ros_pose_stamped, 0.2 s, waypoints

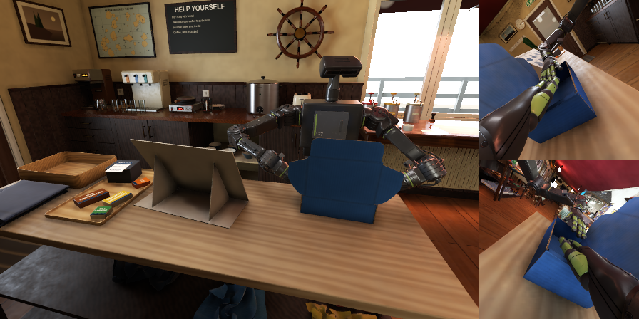R 480 -84 15, 3 32 -95, 12 94 32, 28, tips 56 104 74, 27 144 97, 5 151 105, -18 145 98, -40 122 85. L 491 132 37, 1 -34 -94, -5 94 -34, 29, tips 55 -104 74, 27 -143 97, 4 -153 102, -17 -145 97, -40 -121 88. Base. Camera 1386 -122 518, -90 -25 -36, -26 97 -1
right_pose: {position: {x: 0.4804, y: -0.0845, z: 0.0148}, orientation: {x: 0.064, y: 0.985, z: 0.162, w: 0.007}}
right_gripper: {position: 0.0285}
right_thumb: {thumb_x: 0.0555, thumb_y: 0.1039, thumb_z: 0.0742}
right_index: {index_x: 0.0266, index_y: 0.1437, index_z: 0.0969}
right_middle: {middle_x: 0.0047, middle_y: 0.1510, middle_z: 0.1053}
right_ring: {ring_x: -0.0179, ring_y: 0.1448, ring_z: 0.0976}
right_little: {little_x: -0.0402, little_y: 0.1224, little_z: 0.0852}
left_pose: {position: {x: 0.4907, y: 0.1319, z: 0.0366}, orientation: {x: -0.028, y: 0.984, z: -0.174, w: 0.003}}
left_gripper: {position: 0.0293}
left_thumb: {thumb_x: 0.0554, thumb_y: -0.1040, thumb_z: 0.0744}
left_index: {index_x: 0.0268, index_y: -0.1433, index_z: 0.0967}
left_middle: {middle_x: 0.0043, middle_y: -0.1533, middle_z: 0.1022}
left_ring: {ring_x: -0.0175, ring_y: -0.1449, ring_z: 0.0974}
left_little: {little_x: -0.0396, little_y: -0.1206, little_z: 0.0882}
base: {forward: 0.0000, left: 0.0000, turn_left: 0.000}

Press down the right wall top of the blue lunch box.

right_pose: {position: {x: 0.4793, y: -0.0835, z: -0.0071}, orientation: {x: 0.063, y: 0.985, z: 0.162, w: 0.008}}
right_gripper: {position: 0.0292}
right_thumb: {thumb_x: 0.0570, thumb_y: 0.1031, thumb_z: 0.0746}
right_index: {index_x: 0.0265, index_y: 0.1431, index_z: 0.0971}
right_middle: {middle_x: 0.0047, middle_y: 0.1544, middle_z: 0.1009}
right_ring: {ring_x: -0.0179, ring_y: 0.1449, ring_z: 0.0974}
right_little: {little_x: -0.0403, little_y: 0.1224, little_z: 0.0851}
left_pose: {position: {x: 0.4907, y: 0.1308, z: 0.0350}, orientation: {x: -0.028, y: 0.985, z: -0.173, w: 0.004}}
left_gripper: {position: 0.0289}
left_thumb: {thumb_x: 0.0560, thumb_y: -0.1041, thumb_z: 0.0741}
left_index: {index_x: 0.0270, index_y: -0.1424, index_z: 0.0974}
left_middle: {middle_x: 0.0044, middle_y: -0.1534, middle_z: 0.1020}
left_ring: {ring_x: -0.0176, ring_y: -0.1450, ring_z: 0.0973}
left_little: {little_x: -0.0402, little_y: -0.1230, little_z: 0.0850}
base: {forward: 0.0002, left: 0.0005, turn_left: 0.000}
